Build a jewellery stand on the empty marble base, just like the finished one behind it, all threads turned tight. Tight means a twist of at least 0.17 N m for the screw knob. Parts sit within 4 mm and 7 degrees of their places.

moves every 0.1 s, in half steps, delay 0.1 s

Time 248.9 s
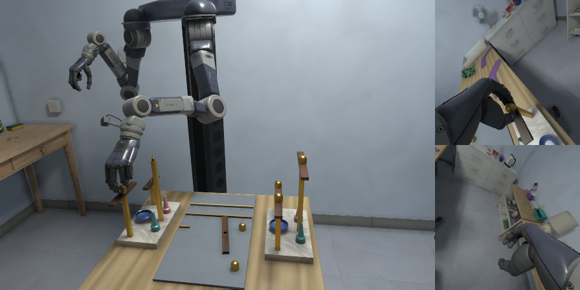C520 R341552611500600500432500427030t515524625i524570626m507569625r490540566l479539559e380567662 L425602454500600500530500595019t515471624i524437625m507438625r490460566l479461560e490566531

L502500499i500505500
Li500505500
Lt500493499i499502499m500503499
L501500502500506500500t502483496i499505498m499508497r500500497l500500498
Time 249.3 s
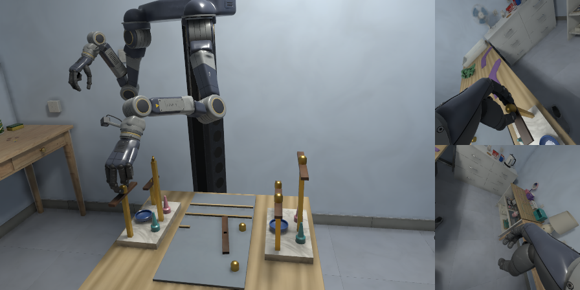C520 R341552611500600500432500427030t515524625i524570626m507569625r490540566l479539559e380567662 L425602453500600500530500595019t515473624i524442626m507438626r490460566l479461560e490566531

L501500502500540500500e523492492
L502500501500578500500t502482494i499508497m499509496r500500497l501500497
L504500501500594500500t501480493i498510496m500511495r500500497
L502498501501594502500t499477491i497512495m500512494r500500497l501500498
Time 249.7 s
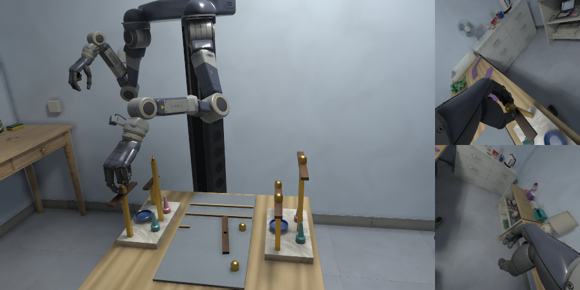C520 R341552612500600500432500427030t515524625i524570626m507569625r490540566l479539559e381567662 L425602454501600500564499576014t519469624i524441625m505439625r490460563l479461557e496563527

L502496499501562502500t497474490i497514494m500513494r500500497l500500498
L502496499499524502500t496473489i497515494r500500497l500500498
Lt494473489l500500498
L501496504500502500500r500499497l500499498
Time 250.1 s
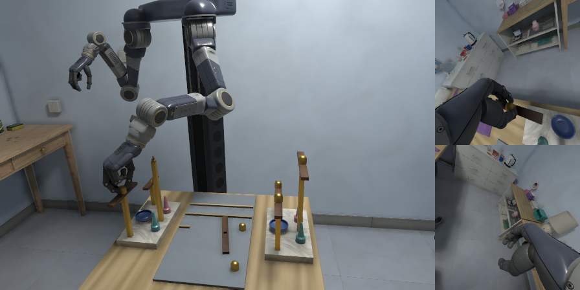C520 R341552611500600500432500427030t515524625i524570626m507569625r490540566l479539559e380567662 L425602453500600500588500548012t521468624i524441625m505441625r490460559l479460554e498560523

hold
Lt493474489l500499498
Lt496480493i498512496m500509496
Lt498493498i499504499m500503499l500500501
L501498502t500501500i500499500m500499500r500500501
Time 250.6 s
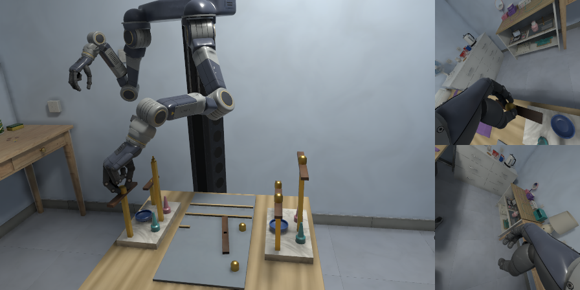C520 R341552611500600500432500427030t515524625i524570626m507569625r490540566l479539559e380567662 L425602453500600500588500548013t521468624i524441625m505441625r490459557l478459552e498560523

Lt500502500i500498500m500498500
L501498502500494500500t499503500i500497500m500497500
L501500504500460500500t499504500i500496500m500496500
L503500503500424500500t496505500i500494500m501494500r500500503l501501502
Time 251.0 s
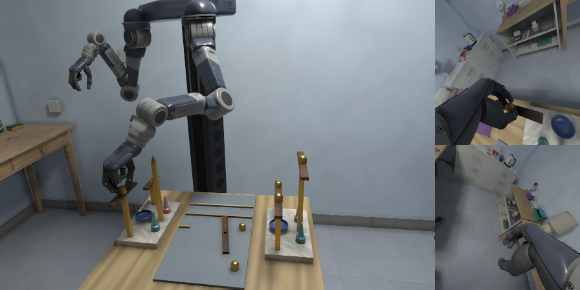C520 R341552611500600500432500427030t515524625i524570626m507569625r490540566l479539559e381567662 L425602453500600500587500549018t521471624i524438626m505438625r490459558l478459553e498560523

L501498502500408500500t496503500r500500504l501501504
L501498502500406500500t496501500l500501504
L501498502498436501500t497500500r500500502l500501504e474506505
L500498500498474499500r500500502l500500502
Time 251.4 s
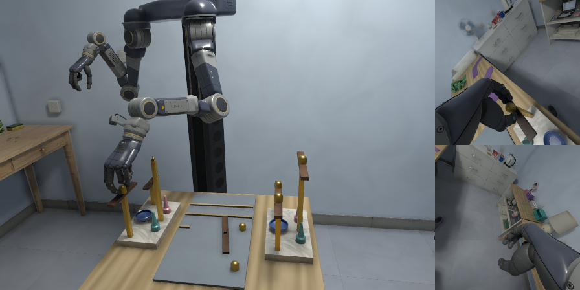C520 R341552612500600500432500427030t515524625i524570626m507569625r490540566l479539559e380567662 L425602454500600501541500591028t517475624i524432626m506432625r490460562l479461556e492566530

Ll500500502
Lr500500502
Lr500500502
hold
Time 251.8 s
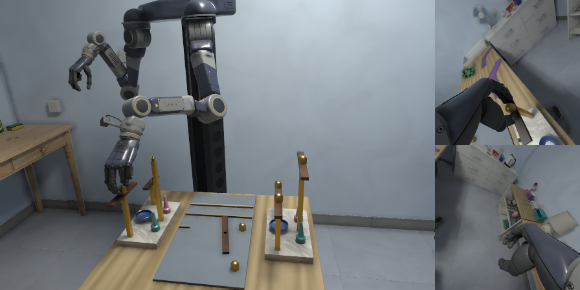C520 R341552611500600500432500427030t515524625i524570626m507569625r490540566l479539559e381567662 L425602453500600500530500595028t515475624i524432626m506432625r491460564l478461559e491566530

Lr500500502
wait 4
L502500501
hold
hold
Lt500499500i500504500m500502500
